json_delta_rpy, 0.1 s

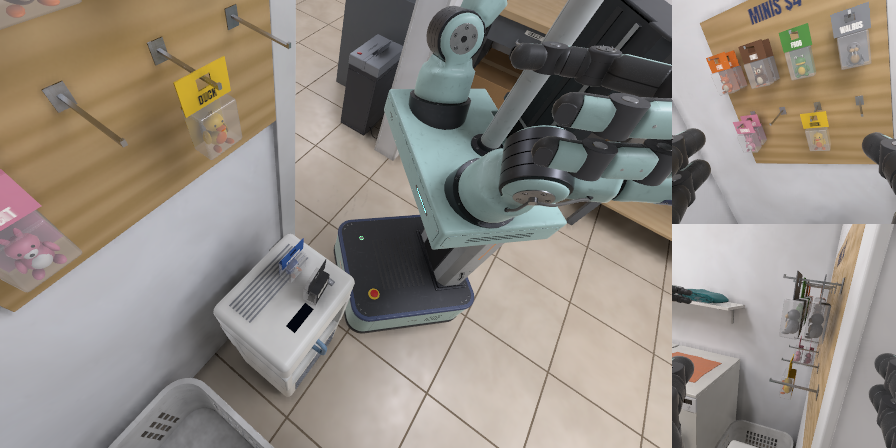R 377 -142 1424, 55 83 -7, 83 -55 8, 152, tips 0 -92 177, 15 90 178, -15 90 178. L 311 366 1403, 91 -39 -14, -41 -89 -21, 138, tips 0 81 177, 15 -79 178, -15 -79 178. Camera 540 574 1553, -17 -52 -84, -98 15 11

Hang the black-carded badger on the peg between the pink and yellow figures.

{"left": {"position": {"x": 5.9, "y": -3.0, "z": -14.3}, "rotation": {"roll": 3.1, "pitch": 0.9, "yaw": -2.2}, "grip": 0.81, "thumb": {"thumb_x": 0.0, "thumb_y": -1.5, "thumb_z": 0.1}, "index": {"index_x": 0.0, "index_y": 3.2, "index_z": 0.0}, "middle": {"middle_x": 0.0, "middle_y": 3.2, "middle_z": 0.0}}}
